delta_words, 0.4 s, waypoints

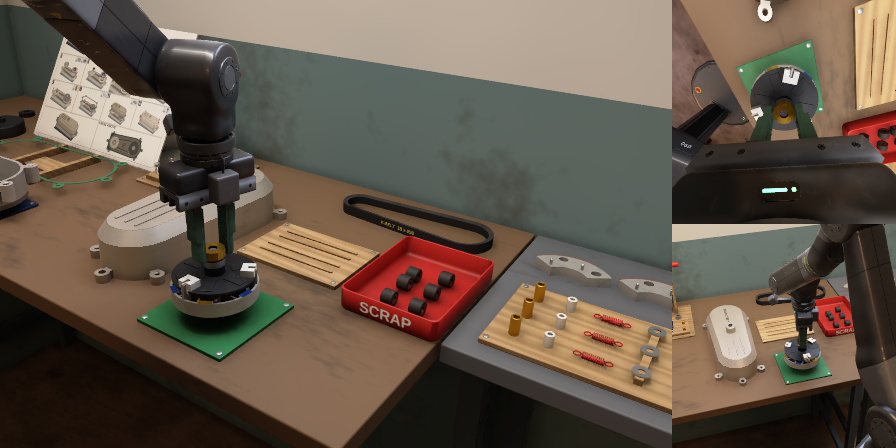R -151 393 739, 0 100 0, 73 0 68, 31. Camera 497, 1 43 90, 100 -2 0

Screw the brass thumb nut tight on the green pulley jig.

R right 0 cw 1 open 15
